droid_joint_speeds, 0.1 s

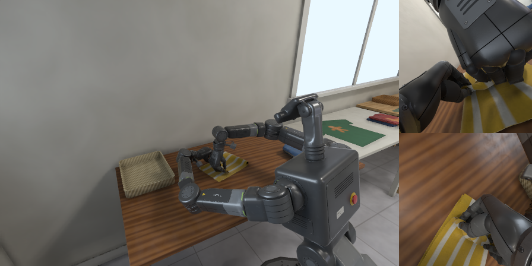R joints 109 1 -88 71 95 -88 -21, 519 55 35, 1 -52 -86, -2 86 -52, 0, tips 16 37 124, 22 52 126, 2 49 125, -12 45 121, -28 49 109. L joints 83 28 -62 62 132 -64 -74, 629 37 33, 1 -57 -82, -2 82 -57, 0, tips 14 -38 125, 22 -53 127, 3 -51 127, -13 -47 121, -28 -49 110. Torso joints 129. Base. Camera -192 699 701, 75 -52 -41, -59 -81 -5

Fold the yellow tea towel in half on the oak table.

[0.01, -0.09, -0.04, -0.08, -0.05, 0.00, 0.01, 1.00, 0.000, 0.000, 0.000, 0.000, 0.000, 0.000, 0.000, 0.000, 0.000, 0.000, 0.000, 0.000, 0.000, 0.000, 0.000, 0.00, 0.00, 0.00, 0.00, 0.00, 0.00, 0.00, 1.00, 0.000, 0.000, 0.000, 0.000, 0.000, 0.000, 0.000, 0.000, 0.000, 0.000, 0.000, 0.000, 0.000, 0.000, 0.000, 0.000, 0.000, 0.000, 0.00]
